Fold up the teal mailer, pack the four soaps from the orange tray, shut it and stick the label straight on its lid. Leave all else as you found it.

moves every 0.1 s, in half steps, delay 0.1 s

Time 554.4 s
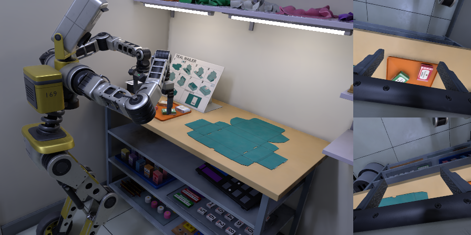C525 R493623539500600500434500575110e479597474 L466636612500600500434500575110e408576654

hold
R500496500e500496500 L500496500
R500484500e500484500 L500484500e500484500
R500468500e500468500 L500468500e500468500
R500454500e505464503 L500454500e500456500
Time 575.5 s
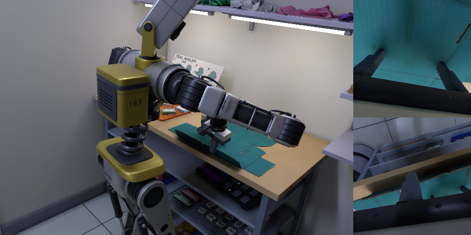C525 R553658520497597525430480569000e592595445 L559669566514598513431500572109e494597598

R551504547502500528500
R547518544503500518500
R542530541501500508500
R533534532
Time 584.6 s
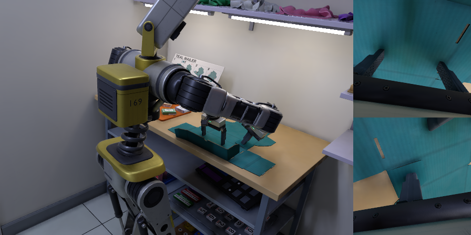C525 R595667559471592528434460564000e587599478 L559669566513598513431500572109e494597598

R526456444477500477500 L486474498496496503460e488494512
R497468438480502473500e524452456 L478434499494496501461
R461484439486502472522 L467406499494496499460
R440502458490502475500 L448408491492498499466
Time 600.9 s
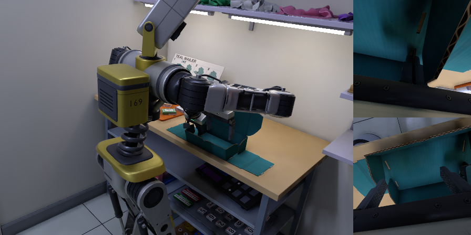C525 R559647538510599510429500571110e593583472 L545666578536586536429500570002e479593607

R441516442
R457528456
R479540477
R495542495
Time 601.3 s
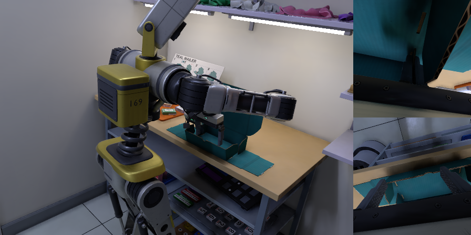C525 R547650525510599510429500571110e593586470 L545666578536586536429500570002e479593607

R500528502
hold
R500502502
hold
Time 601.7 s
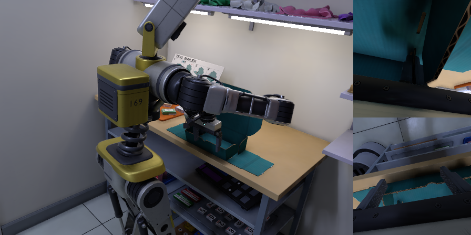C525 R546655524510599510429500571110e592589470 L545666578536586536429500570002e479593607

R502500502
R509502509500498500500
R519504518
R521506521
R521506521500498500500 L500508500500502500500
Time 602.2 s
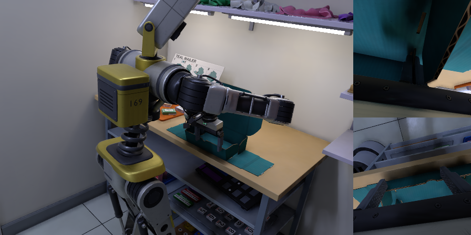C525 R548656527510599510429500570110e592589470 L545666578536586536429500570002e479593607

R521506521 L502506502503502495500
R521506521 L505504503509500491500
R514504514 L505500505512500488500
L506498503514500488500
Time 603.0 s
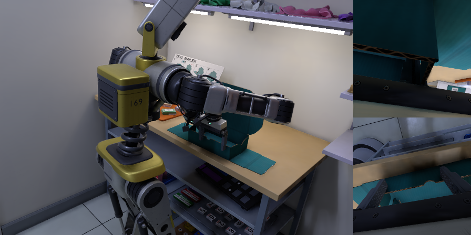C525 R552657531510599510428500569110e592589471 L546665580542580543429500570003e480595607

R505500479500500500473 L500502498502500498490
R514500456500500500460
R535502436498500502460
R557504431496500503460
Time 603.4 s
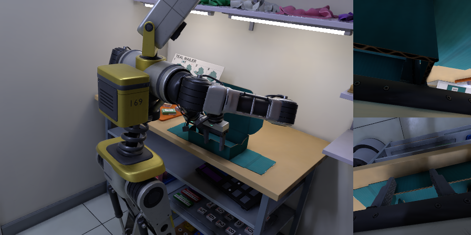C525 R555657525509599510427500569059e593588466 L546665579543579543429500570002e480595607

R571504433497500505460
R576504437497500505469
R581506446495502505500e495476420
R587508455495500505500
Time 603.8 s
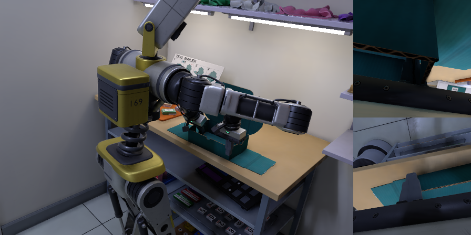C525 R570658511506600507428499569000e595585446 L546665579543579543429500570002e480595607

R593510469494500503500
R596512476494500503500
R596512482494500503500
R597512484495500505500
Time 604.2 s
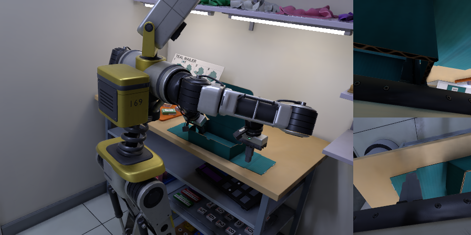C525 R590660505503600504428500569000e593582435 L546665579542579543429500570002e480595607

R597512484
R591514487496500503500
R571520502496500503500
R545524520
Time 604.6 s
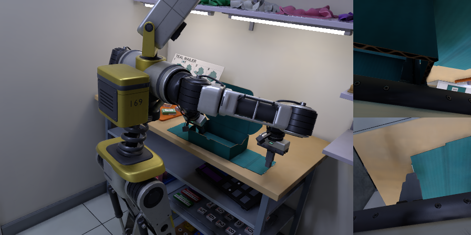C525 R609663502500600500428500569000e593582436 L546665579542579543429500570002e480595607

R521518519
hold
hold
hold
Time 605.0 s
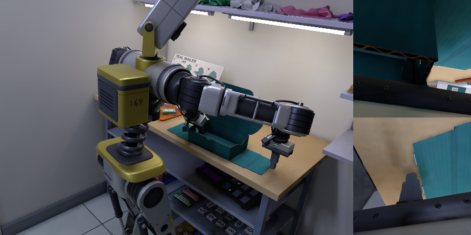C525 R613666505500600500428500569000e594584441 L546665579542579543429500570002e480595607

hold
hold
R500498498
hold
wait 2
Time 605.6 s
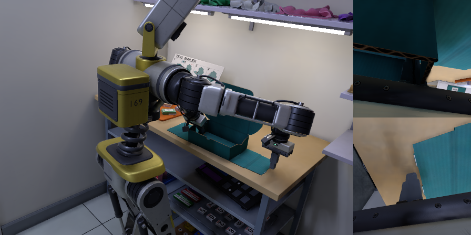C525 R613665505500600500428500569000e594584440 L546665579542579543429500570002e480595607

R507510507500498500500
R514522514500496500500
R513526518500494500500
R506522517
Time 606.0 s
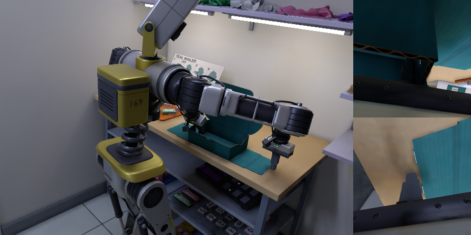C525 R615668507500600500427500568000e594585443 L546665579542580543429500570002e480595607

R496512517500498500500
R490502514
R489492510505500503500
R491480507509500509500
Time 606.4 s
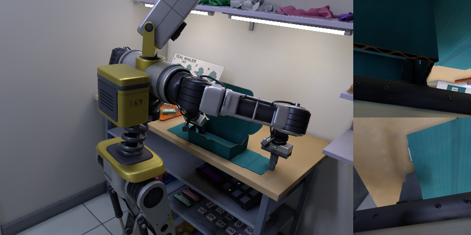C525 R615670509500600500426500567000e594587446 L546665579542580543428500570002e480595607

R491466509516500516500
R488460514521498521500 L504504497502502498500
R481462521527500522500e496490470
R472466528531500520500 L504502497
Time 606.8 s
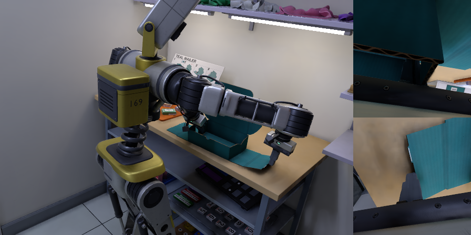C525 R613663511489599511426484566000e594586442 L546665580542580544428500569002e479595607

R461466538530500510500
R454466547526502498500
R454460547520504485500
R462450544513504476500
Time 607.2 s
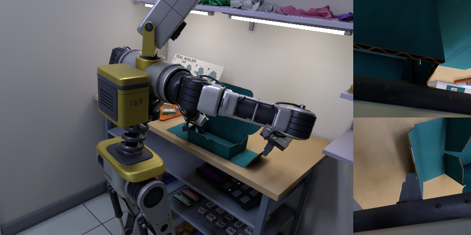C525 R606656518486594530428469562000e593584436 L546666580542580543428500570002e479595607

R460450546508504473500
R457458551506506471500
R453472553504506469500
R451484555501506467516
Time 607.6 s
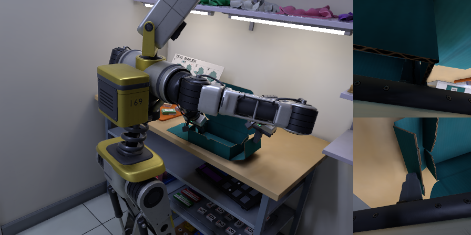C525 R597646528507593536425481563000e594580437 L546665580542580544428500570002e479595607

R455496555501506467500
R461506550504506469540
R469518539505504477540
R478526527504502485525
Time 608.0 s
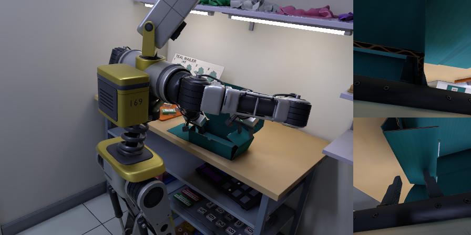C525 R588646538529588536425497566055e595582450 L546665580542580543428500570002e479595607

R488530514
R493532507500500498495
R498532502
R502534500500500500489
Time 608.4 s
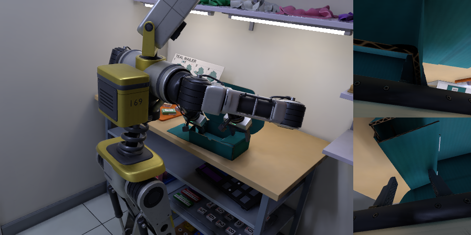C525 R585652541533587537425500566064e595586456 L546665579543579543429500570002e480595607

R502534498
R503534495500500500488
R505536495498500500500e498508502
R507538493498500502493
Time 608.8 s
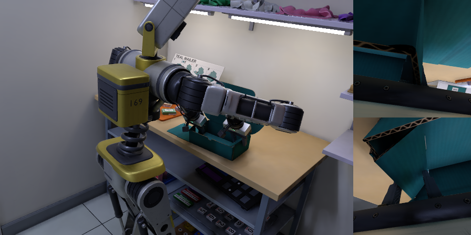C525 R586658541533586538425500566042e594589457 L546665579543579543429500570002e480595607

R507544493494500503490
R507552491490502503490
R510554488490504503490
R514550486492504501490
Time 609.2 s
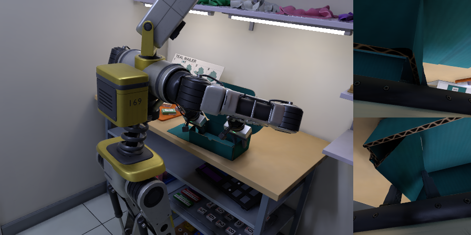C525 R586660541531587539424498566038e594590456 L546665579543579543429500570002e480595606

R514548484492504499490
R514546484494504497490
R512544486492504497490
R512544486492504497490
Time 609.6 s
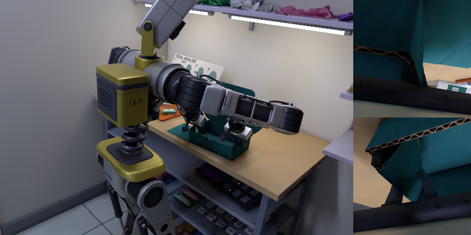C525 R587661541531586541424497565033e594590455 L546665579543579543429500571002e480595606

R510548486494504497490
R510552486495504495490
R508556487495504495490
R508558487495504495500
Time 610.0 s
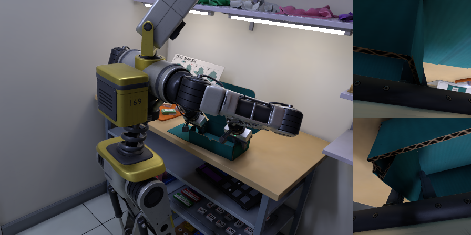C525 R587663540533584542424497565030e594591454 L546665579543579543429500570002e480595607

R508560487495504497500
R506556487497504496500
R508552485494504497490
R508552485492506497490
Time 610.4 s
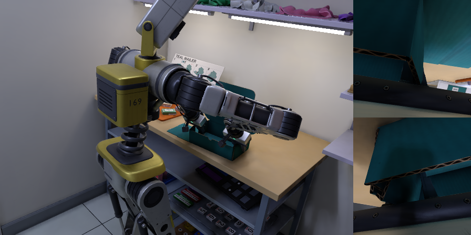C525 R587665541535582546424496565032e593594454 L546665579543579543429500571002e480595606

R508552485492506497490
R508550485492506499490
R508538485488506500500
R508528485486504502500
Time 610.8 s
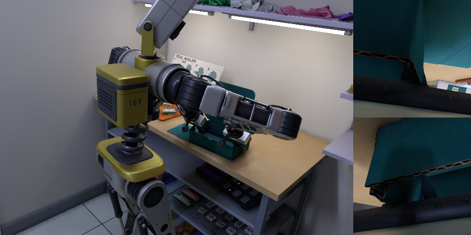C525 R587665541536582545424497565031e593594454 L546665579544579544429500571002e480595606

R508524487
hold
R506522487492504499490
hold
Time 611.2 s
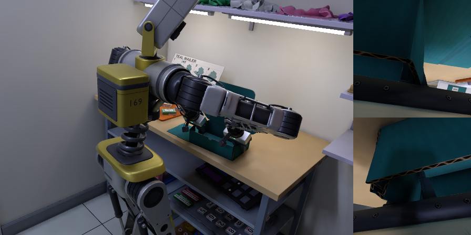C525 R587665540534584543424497565029e593593454 L546665579543579544429500570002e480595607

R507520489494502499490
R505520489494502499490
R505520489494504497490
R505518489494504497490
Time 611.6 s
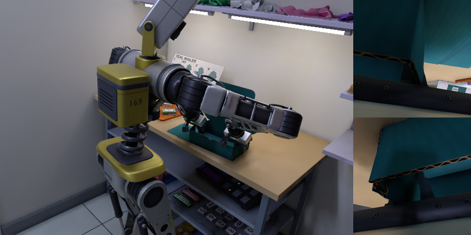C525 R588666540534584542424498565025e593593454 L546665579543579544429500570002e480595606

R503518492496502499490
hold
R503518492495504497490
R501518494495504497490
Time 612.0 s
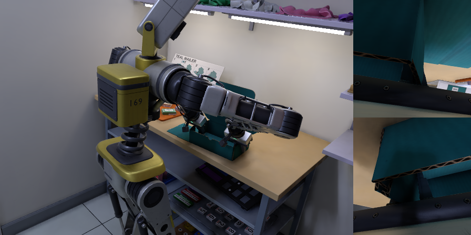C525 R588666540534585541424498566021e593593454 L546665579543579544429500570002e480595606

R501516494497502496490
R499516494498502498490
R499516496497502496491
R499516496497502496492
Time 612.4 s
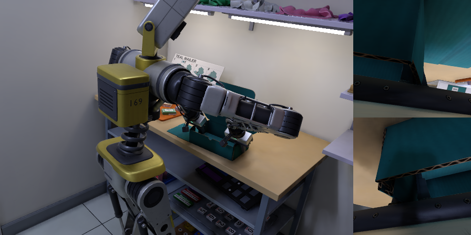C525 R588666539534585541425498566016e593593454 L546665579543579544429500570002e480595607

R497516496498502498493
R496516499500502498493
R496516501500502498494
R496514501500504498495
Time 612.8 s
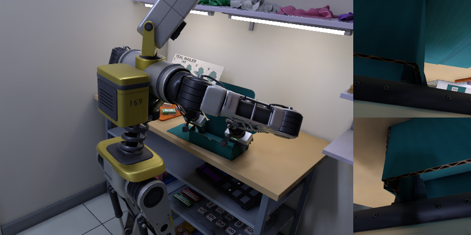C525 R589666539534585540424499565009e593593454 L546665579543579544429500570002e480595606

hold
R498516500
R498524500502502498500
R498530500503502495504
R498538500505504495500
